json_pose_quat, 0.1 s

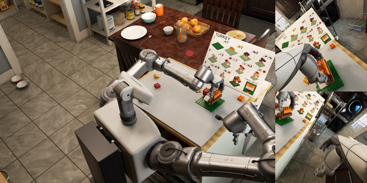R 504 -261 155, 0 0 -100, 100 0 0, 74, tips 11 6 134, 25 96 135, 7 96 135, -11 43 71. L 686 55 115, 0 0 -100, -100 -8 0, 58, tips 12 -12 134, 26 -86 135, 7 -86 135, -11 -47 60. Base. Camera -313 -732 1291, 38 64 -67, 80 -59 -11
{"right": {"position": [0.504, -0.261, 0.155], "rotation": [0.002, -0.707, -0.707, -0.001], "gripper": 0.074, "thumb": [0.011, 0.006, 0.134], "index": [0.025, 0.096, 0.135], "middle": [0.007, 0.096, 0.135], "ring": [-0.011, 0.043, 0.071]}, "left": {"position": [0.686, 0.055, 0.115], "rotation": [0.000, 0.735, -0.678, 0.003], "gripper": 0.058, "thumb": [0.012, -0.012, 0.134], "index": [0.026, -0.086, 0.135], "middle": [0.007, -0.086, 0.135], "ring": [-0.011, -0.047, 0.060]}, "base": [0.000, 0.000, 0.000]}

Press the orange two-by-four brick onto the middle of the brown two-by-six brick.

{"right": {"position": [0.504, -0.260, 0.155], "rotation": [0.001, -0.706, -0.708, -0.002], "gripper": 0.075, "thumb": [0.012, 0.005, 0.134], "index": [0.026, 0.096, 0.135], "ring": [-0.011, 0.044, 0.071]}, "left": {"position": [0.688, 0.054, 0.106], "rotation": [0.001, 0.732, -0.681, 0.010], "gripper": 0.043, "thumb": [0.014, -0.040, 0.130], "index": [0.025, -0.073, 0.133], "middle": [0.007, -0.073, 0.132], "ring": [-0.011, -0.046, 0.060]}}
